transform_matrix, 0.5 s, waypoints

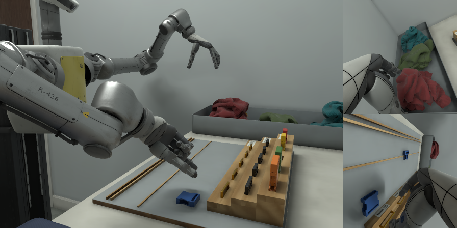R 515 -376 81, 76 -18 -63, 10 98 -16, 36, tips 13 15 134, 16 87 135, 7 47 80, -11 44 71. L 591 324 294, 0 0 -100, -100 0 0, 104, tips 9 10 133, 25 -112 135, 6 -113 135, -11 -113 131. Base. Camera 490 -987 329, -3 98 -19, 100 3 0
right matrix: -0.647 0.100 0.756 0.515 -0.055 0.983 -0.177 -0.376 -0.761 -0.156 -0.630 0.081; gripper: 0.036; thumb: 0.013 0.015 0.134; index: 0.016 0.087 0.135; middle: 0.007 0.047 0.080; ring: -0.011 0.044 0.071
left matrix: 0.000 -1.000 -0.002 0.591 -1.000 0.000 0.000 0.324 0.000 0.002 -1.000 0.294; gripper: 0.104; thumb: 0.009 0.010 0.133; index: 0.025 -0.112 0.135; middle: 0.006 -0.113 0.135; ring: -0.011 -0.113 0.131
base: 0.000 0.000 0.000

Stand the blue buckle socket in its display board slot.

right matrix: -0.639 0.400 0.657 0.497 0.313 0.915 -0.253 -0.390 -0.702 0.044 -0.711 0.051; index: 0.017 0.086 0.135
